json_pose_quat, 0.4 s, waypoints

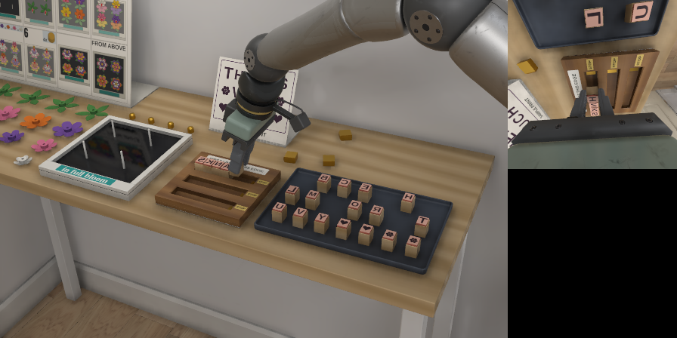R 719 -172 51, 29 0 -96, 0 100 0, 21. Base. Camera 205 720 705, 40 -74 -55, -89 -45 -4
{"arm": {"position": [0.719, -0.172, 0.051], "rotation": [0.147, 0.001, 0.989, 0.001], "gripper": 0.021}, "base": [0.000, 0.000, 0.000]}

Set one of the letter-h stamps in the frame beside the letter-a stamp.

{"arm": {"position": [0.719, -0.171, 0.040], "rotation": [0.149, -0.006, 0.989, -0.001], "gripper": 0.000}}
